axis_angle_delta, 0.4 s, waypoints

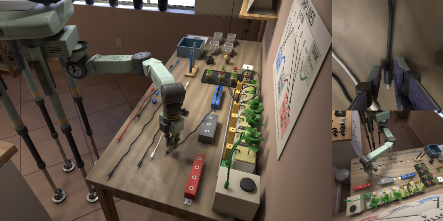R 660 -474 36, -3 -2 -100, 62 -78 0, 18. Base. Camera 610 -1104 724, 4 78 -63, 100 -6 -1

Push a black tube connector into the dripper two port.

position: 0.0 -0.1 -1.8; rotation: 0.10 0.06 0.99 0.3; gripper: 0.0
base: 0.0 0.0 0.0
